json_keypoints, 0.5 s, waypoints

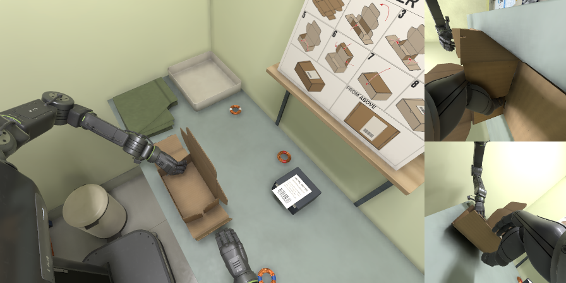R 492 -163 895, 13 63 -77, -6 78 62, 44, tips 13 10 104, 17 67 105, 3 67 106, -10 68 102, -23 70 92. L 483 174 820, 71 9 -70, -10 99 4, 0, tips 14 -35 103, 18 -46 104, 4 -45 103, -10 -44 102, -23 -43 92. Base. Camera 418 -267 1650, 23 49 -84, 89 -45 -2
{"right": {"points": [476.3, -238.5, 987.4, 493.8, -188.5, 875.0, 489.9, -138.3, 915.3], "thumb": [12.9, 10.3, 104.2], "index": [17.4, 67.4, 105.2], "middle": [3.4, 67.4, 105.5], "ring": [-10.4, 68.1, 101.9], "little": [-22.7, 69.6, 92.0]}, "left": {"points": [398.4, 163.1, 904.6, 482.1, 184.2, 820.6, 484.0, 164.4, 819.9], "thumb": [14.1, -35.0, 102.7], "index": [17.9, -45.8, 104.4], "middle": [3.6, -45.3, 103.5], "ring": [-9.8, -43.8, 101.6], "little": [-23.0, -42.9, 91.8]}, "base": [0.0, 0.0, 0.000]}

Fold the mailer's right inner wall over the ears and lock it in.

{"right": {"points": [477.1, -181.3, 950.3, 491.1, -124.8, 840.1, 484.7, -75.4, 885.2], "thumb": [12.9, 8.3, 104.2], "index": [17.4, 69.4, 105.2], "middle": [3.3, 70.3, 104.5], "ring": [-10.4, 70.1, 101.9], "little": [-22.7, 71.6, 92.0]}, "left": {"points": [398.0, 164.4, 900.7, 482.5, 185.6, 817.5, 484.4, 165.7, 816.8], "thumb": [17.3, -53.8, 93.7], "index": [16.8, -33.5, 98.7], "middle": [3.6, -43.2, 103.3], "ring": [-9.8, -42.7, 101.2], "little": [-23.1, -43.2, 91.7]}, "base": [0.0, 0.1, 0.000]}
